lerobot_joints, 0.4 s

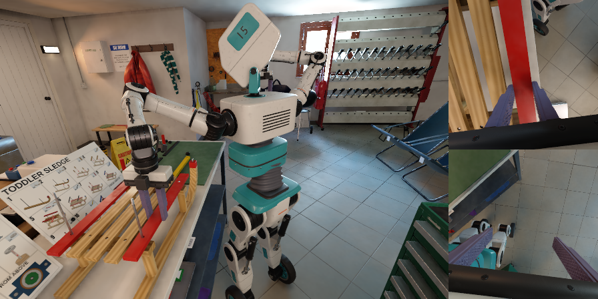R joints -2 131 33 110 -41 97 -143, 320 -300 366, 0 0 -100, 0 -100 0, 128. L joints 127 45 64 121 -111 -76 146, -76 547 169, 0 0 -100, -70 -71 0, 37. Torso joints 388. Base. Camera -618 654 602, 75 -52 -40, -58 -81 -4
{"right_j1.pos": -2.4, "right_j2.pos": 131.1, "right_j3.pos": 32.9, "right_j4.pos": 110.3, "right_j5.pos": -41.3, "right_j6.pos": 97.0, "right_j7.pos": -143.1, "right_grip.pos": 100, "left_j1.pos": 127.3, "left_j2.pos": 45.4, "left_j3.pos": 63.6, "left_j4.pos": 120.6, "left_j5.pos": -111.1, "left_j6.pos": -75.8, "left_j7.pos": 146.1, "left_grip.pos": 29, "t1.pos": 388.1, "forward.pos": 0.0, "left.pos": 0.0, "turn_left.pos": 0.0}

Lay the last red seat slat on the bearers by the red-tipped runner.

{"right_j1.pos": -2.4, "right_j2.pos": 131.1, "right_j3.pos": 32.9, "right_j4.pos": 110.3, "right_j5.pos": -41.3, "right_j6.pos": 97.0, "right_j7.pos": -143.1, "right_grip.pos": 100, "left_j1.pos": 127.3, "left_j2.pos": 45.9, "left_j3.pos": 65.0, "left_j4.pos": 120.8, "left_j5.pos": -110.2, "left_j6.pos": -74.7, "left_j7.pos": 145.9, "left_grip.pos": 21, "t1.pos": 388.2, "forward.pos": 0.0, "left.pos": 0.0, "turn_left.pos": 0.0}
